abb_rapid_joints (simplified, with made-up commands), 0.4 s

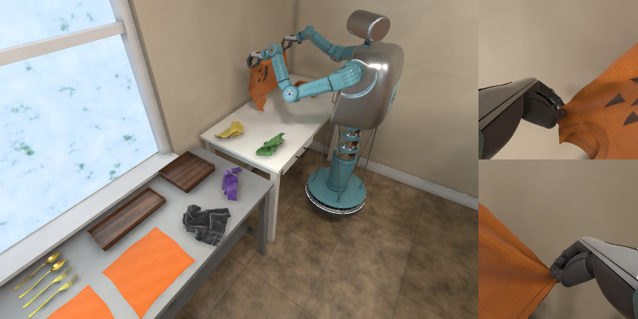R joints 70 28 -38 92 24 -76 35, 677 -211 1160, 43 0 -90, 90 0 43, 0, tips 16 45 122, 21 55 126, 4 55 125. L joints 63 16 -21 92 13 -81 21, 677 207 1160, 43 0 -90, -90 1 -43, 0, tips 19 -45 121, 22 -60 126, 4 -54 124. Torso joints 338. Base. Camera -271 1543 1759, 48 -59 -65, -79 -61 -4
T_ROB_R: MoveAbsJ [70.1,28.3,-38.2,91.6,23.9,-76.0,35.0], v10, fine, tool0;
T_ROB_R: g_MoveTo 0.0;
T_ROB_R: Set_thumb [15.6,45.3,122.2];
T_ROB_R: Set_index [21.3,54.7,125.6];
T_ROB_R: Set_middle [4.4,55.0,124.8];
T_ROB_L: MoveAbsJ [62.9,16.1,-21.3,91.5,13.3,-80.6,20.8], v10, fine, tool0;
T_ROB_L: g_MoveTo 0.0;
T_ROB_L: Set_thumb [18.9,-45.3,121.5];
T_ROB_L: Set_index [22.3,-60.4,125.6];
T_ROB_L: Set_middle [4.3,-54.5,123.8];
Set_torso [337.8];
Set_base [0.0,0.0,0.0];

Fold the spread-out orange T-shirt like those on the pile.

T_ROB_R: MoveAbsJ [72.9,27.1,-38.4,89.1,23.8,-75.1,34.4], v80, fine, tool0;
T_ROB_R: Set_thumb [20.4,77.5,102.9];
T_ROB_R: Set_index [19.4,29.0,112.1];
T_ROB_R: Set_middle [5.0,42.2,118.1];
T_ROB_L: MoveAbsJ [65.7,15.6,-21.0,89.3,13.1,-79.7,20.4], v60, fine, tool0;
T_ROB_L: Set_thumb [20.9,-74.6,104.2];
T_ROB_L: Set_index [19.2,-33.1,112.3];
T_ROB_L: Set_middle [5.1,-45.2,118.6];
